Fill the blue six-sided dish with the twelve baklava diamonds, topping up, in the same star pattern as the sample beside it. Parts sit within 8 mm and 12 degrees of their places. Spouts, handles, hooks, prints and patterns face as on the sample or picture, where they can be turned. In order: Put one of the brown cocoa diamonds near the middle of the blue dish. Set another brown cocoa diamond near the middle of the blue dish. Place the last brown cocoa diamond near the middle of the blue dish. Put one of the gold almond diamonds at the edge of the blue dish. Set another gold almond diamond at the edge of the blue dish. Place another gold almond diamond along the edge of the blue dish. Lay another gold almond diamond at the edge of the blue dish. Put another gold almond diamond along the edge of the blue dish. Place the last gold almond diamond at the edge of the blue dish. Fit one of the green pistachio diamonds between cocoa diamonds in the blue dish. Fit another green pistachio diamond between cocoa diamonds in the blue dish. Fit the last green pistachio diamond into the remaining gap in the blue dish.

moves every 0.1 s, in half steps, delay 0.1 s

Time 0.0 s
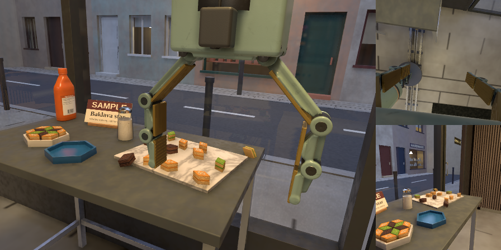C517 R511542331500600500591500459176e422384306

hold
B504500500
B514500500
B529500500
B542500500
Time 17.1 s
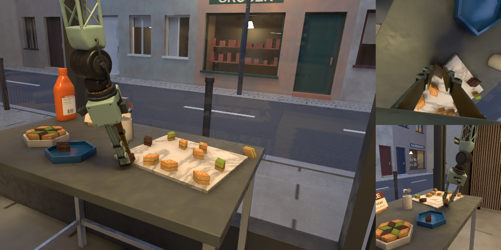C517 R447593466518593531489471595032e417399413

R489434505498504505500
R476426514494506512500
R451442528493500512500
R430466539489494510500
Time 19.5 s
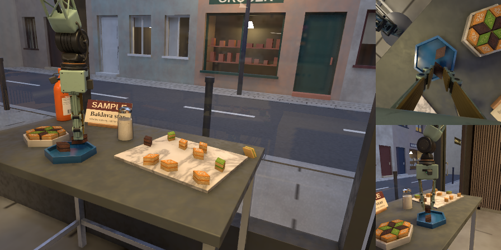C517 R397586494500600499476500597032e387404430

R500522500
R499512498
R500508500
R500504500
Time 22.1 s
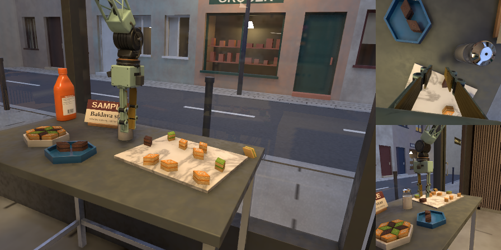C517 R446579511498600499536502593045e415413433

R581516530502530495500
R565522524502526495500
R540520514501520497500
R519518506501512497500
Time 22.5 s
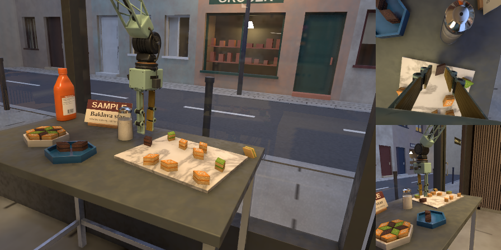C517 R460583516498600499554502584045e423420437

R504508503503504496500
hold
R499500498
hold
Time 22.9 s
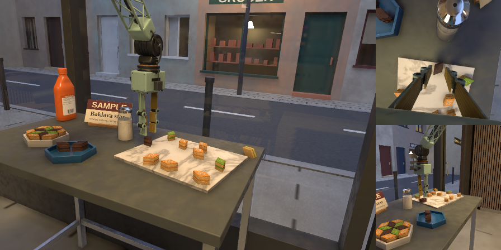C517 R460584516500600500555500583045e423420437

hold
hold
R500514500
R500528500
R500534500
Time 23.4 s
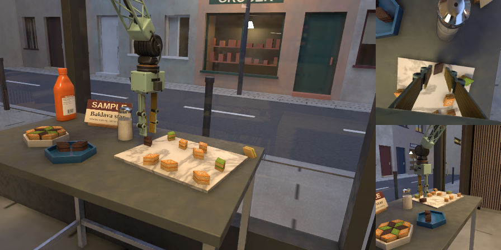C517 R460586516500600500555500584045e424422438

R500526500
R500516500
R500508500
R500502500
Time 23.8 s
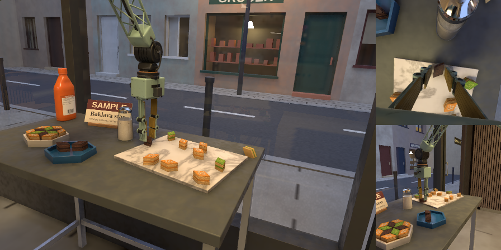C517 R460591516500600500555500584045e424424440

R500500500500500500487
hold
hold
hold
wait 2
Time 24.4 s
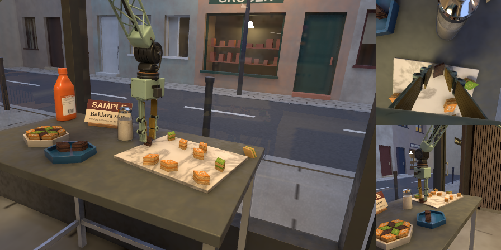C517 R460591516500600500555500584040e424424440

hold
hold
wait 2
R500480500
R495460498500502500500
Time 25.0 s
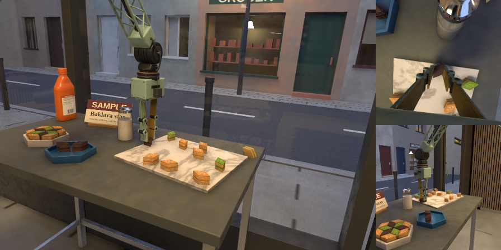C517 R460591516500600500555500584032e424423440

R475440485500504500500
R451440473500506500500
R431450463500506500500
R418468455498506501500
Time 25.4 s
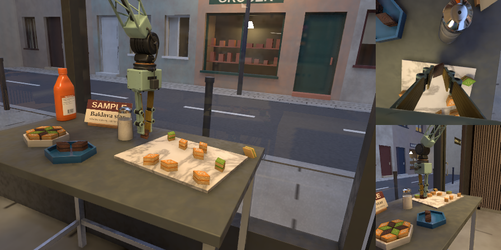C517 R454579513500600501558499582032e417413432

R415486452498506501500
R412494452496506502500
R412496452496506502500
R412500452497506504500
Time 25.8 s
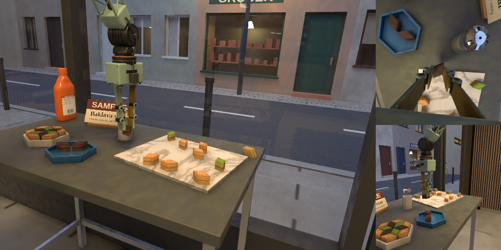C517 R436576503501600501561498579032e406404426

R411500450497506504500
R412500452497506504500
R410502452497506504500
R412502452497508504500
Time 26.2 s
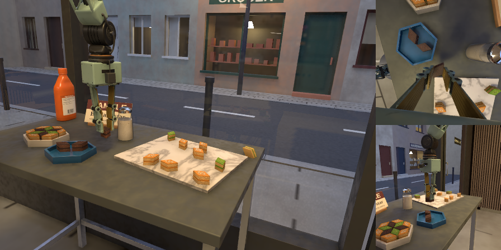C517 R417576493501600501565499576032e396398420

R412504452497508504500
R415508452497506504500
R424514459497506504500
R439520465497506504500
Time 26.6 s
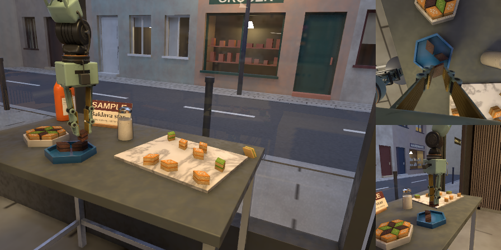C517 R399577482501600501569499573032e386394417

R462520481497506504500
R482516491499506503500
R497510499
hold
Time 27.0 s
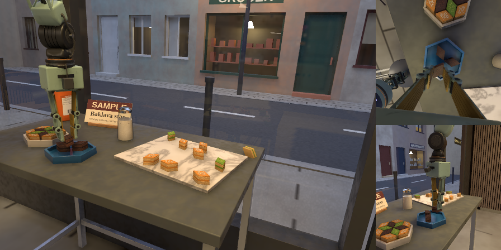C517 R392581479501600501572499569032e384395418

hold
R500500500498500501500
hold
R500500500
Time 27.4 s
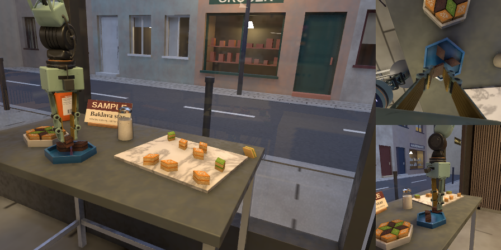C517 R392581479500600500572500569032e384395418

hold
R500502500
R500512500
R502522499
R502534499
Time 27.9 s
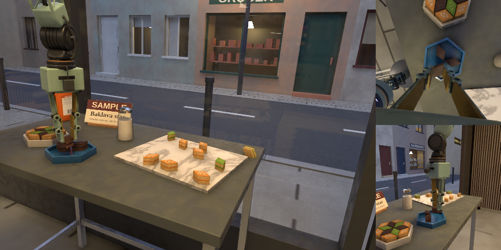C517 R392583479500600500572500569032e385397420

R500538500
R498534501
R500524500
R500512500
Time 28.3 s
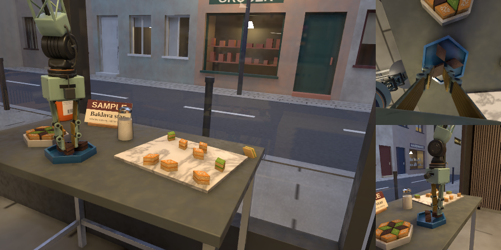C517 R392590479500600500572500569032e385401426

R500506500
R499504498
hold
hold
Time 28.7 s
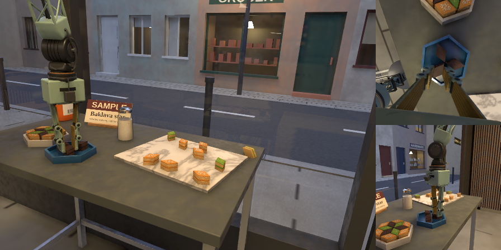C517 R392591478500600500572500569032e385401426

hold
hold
R500500500500500500505
hold
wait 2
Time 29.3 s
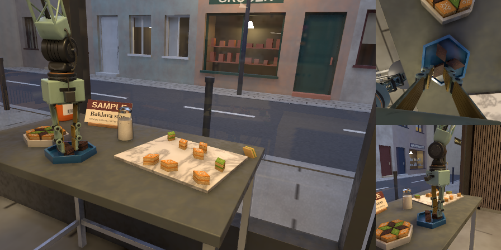C517 R392591478500600500572500569038e385401426

hold
hold
R500480500
R506462499
R534448492
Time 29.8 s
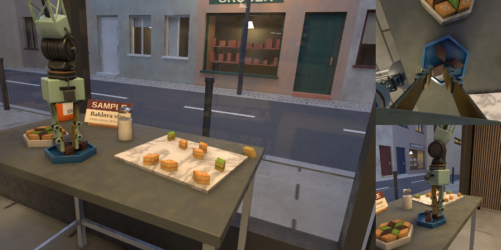C517 R393587478500600500572500569037e385399423

R565450488500498500508
R589464481
R599480479
R605494478499498498500
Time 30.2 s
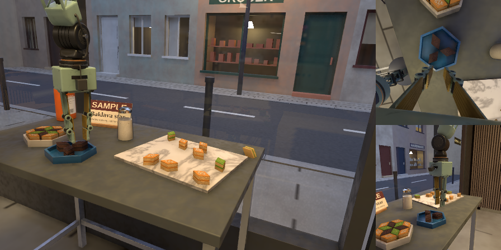C517 R409580475499600501571500570046e394394415

R608496479499498498500
R607498477499498498500
R609502476498498496500
R608502474
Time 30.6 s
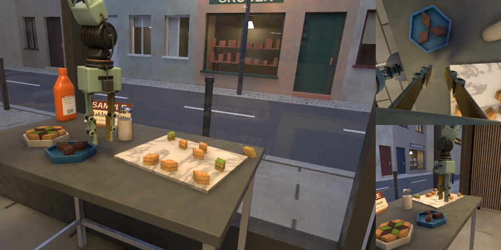C517 R431579470498600500570501571045e408395411

R607502477
R607502477498498496500
R607502477
R607502477500498496500
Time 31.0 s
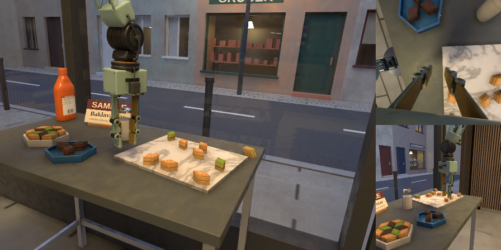C517 R454579466498600500569502572046e421397408

R607504477500498496500
R607508477
R603510479497498495500
R591516481
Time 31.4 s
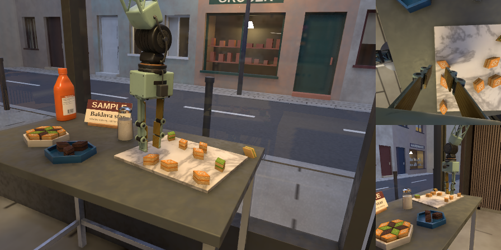C517 R476580461498600500568501573045e433401406

R571520486500498496500
R542522491
R521518497500498496500
hold
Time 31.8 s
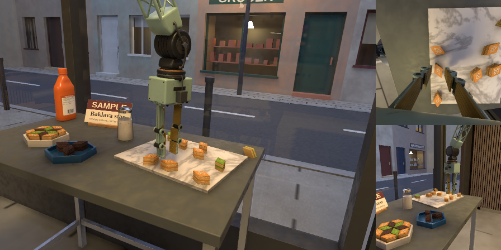C517 R486584459498600500567501574045e440404406

hold
hold
hold
R500516500
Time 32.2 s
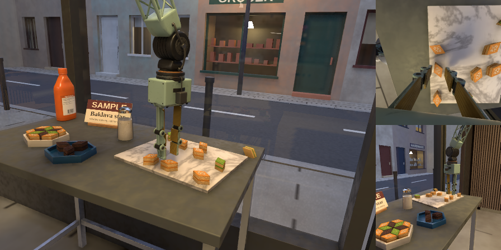C517 R486584459500600500567500574045e440404406

R497530499
R498534501
R500524500
R500514500
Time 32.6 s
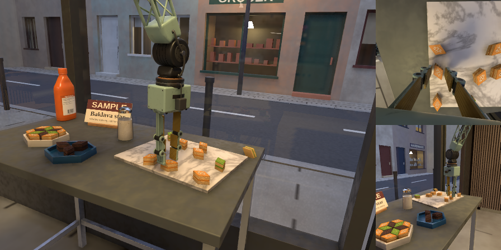C517 R486590459500600500567500574045e442408409

R500510500
hold
hold
R500500500500498500487
hold
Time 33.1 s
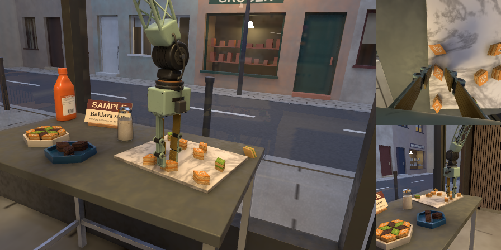C517 R486591459500600500567500574046e443408410

R500500500500500500500
hold
hold
hold
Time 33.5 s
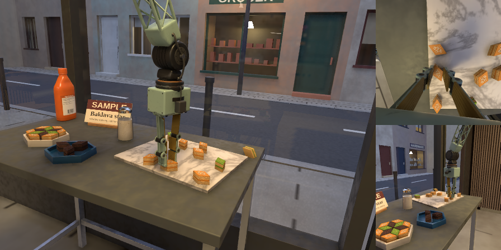C517 R486591459500600500567500575033e443408410

R500480500
R496460502
R478440510
R456436524500502500500
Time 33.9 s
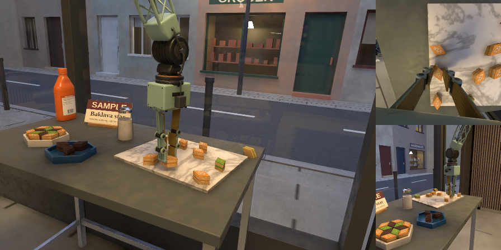C517 R484584460500600501567499575033e439404406

R430450534
R415470541498502501500
R406490545
R403496547
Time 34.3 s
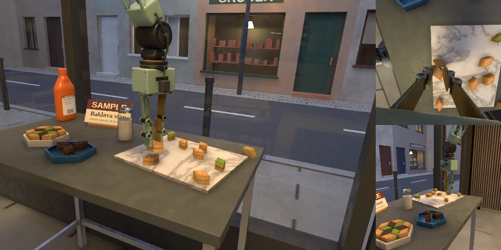C517 R468577468501600500568500574033e426399408

R402498545501502502500
R405500546
R405500546
R405502546502502504500
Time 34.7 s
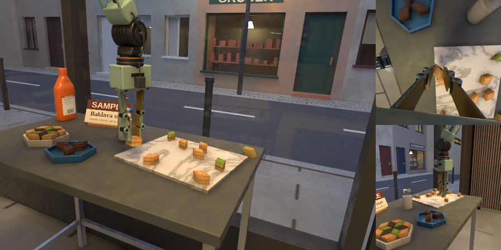C517 R448576477502600500568499573033e414398413

R403502547
R405502546500502504500
R405502546500502504500
R405502546502502504500
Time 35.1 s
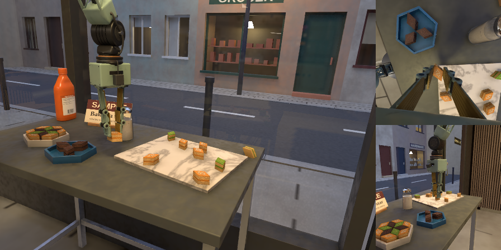C517 R428576487501600499570500572033e403399419

R403502547
R403502547502502504500
R404506549
R407508547502502504500
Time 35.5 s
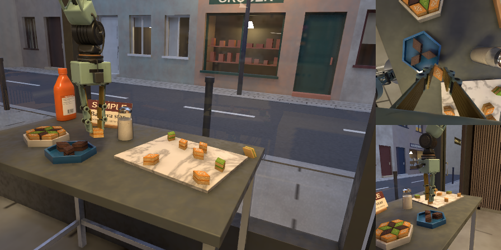C517 R407577496501600499571499571033e391400424

R419516539
R435522531502502504500
R460522519
R482516509502502504500
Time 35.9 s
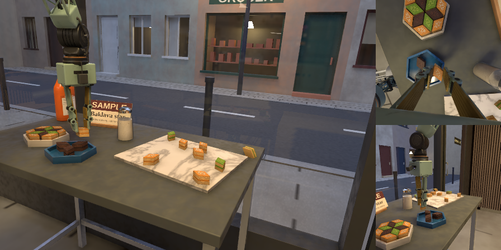C517 R394580503501600499572500570033e384404430

R496508502
hold
hold
hold
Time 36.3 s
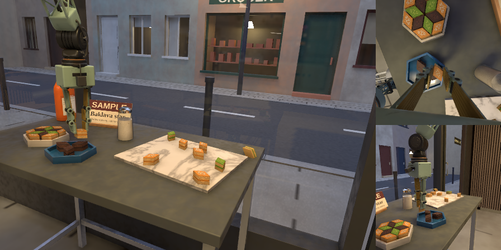C517 R393581503500600500572500570033e384404431

R500510500
R499522498
R500536500
R500540500
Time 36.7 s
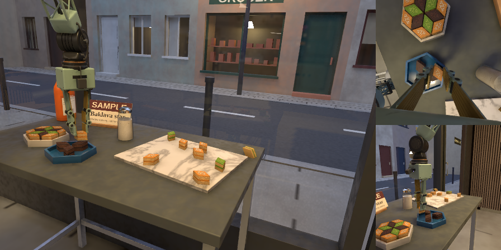C517 R393585503500600500572500570033e385406433

R500534500
R500524500
R500514500
R500508500
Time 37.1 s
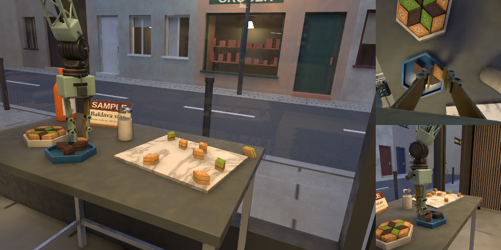C517 R393591503500600500572500570033e385409437

hold
hold
hold
R500500500500500500505
hold
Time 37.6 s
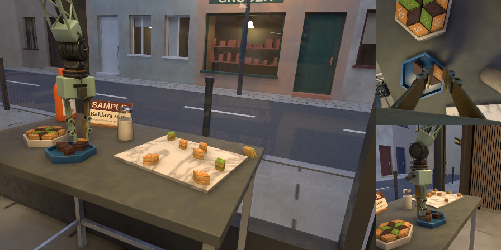C517 R393591503500600500572500570033e385409437

hold
hold
hold
hold
R500482500
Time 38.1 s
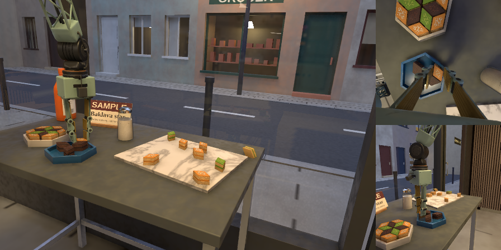C517 R393591503500600500572500570038e385409437

R507462501
R534446501
R566450503500500500508
R592464506
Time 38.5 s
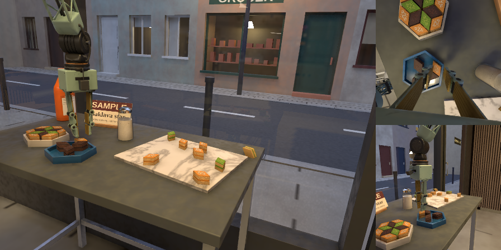C517 R400582504500600501572499570038e388405431

R601480507
R605494507
R609500505
R609500505
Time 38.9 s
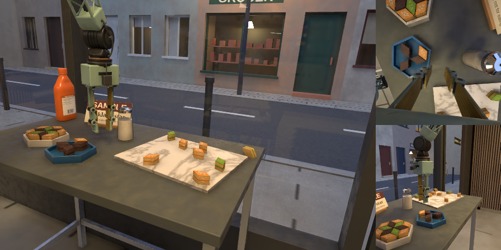C517 R422579505499600500572501570046e401406430

R607500506
R608500508
R607502506
R607502506
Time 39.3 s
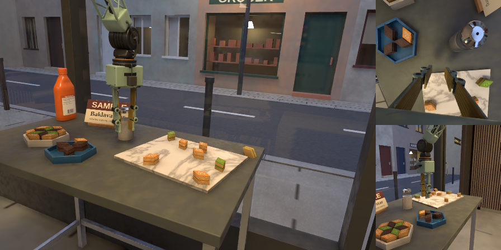C517 R444579506498600500572501570046e414410430

R607502506
R608502508
R608502508
R607500506
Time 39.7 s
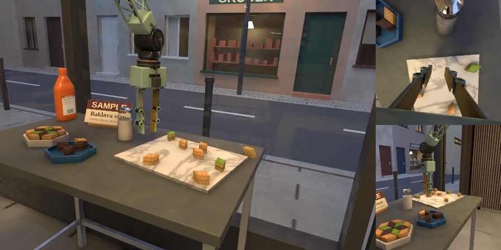C517 R467579508498600500572501570046e426416431

R607504506501502497500
R608506508
R604510507
R589516506
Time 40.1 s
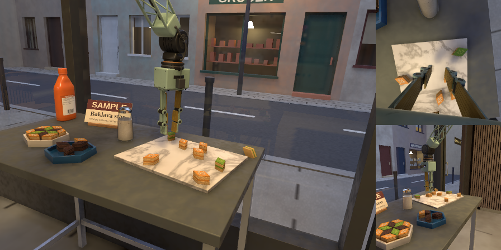C517 R489580509498600500572502569046e439423431

R571522504
R543520501
R519516502
R503508501
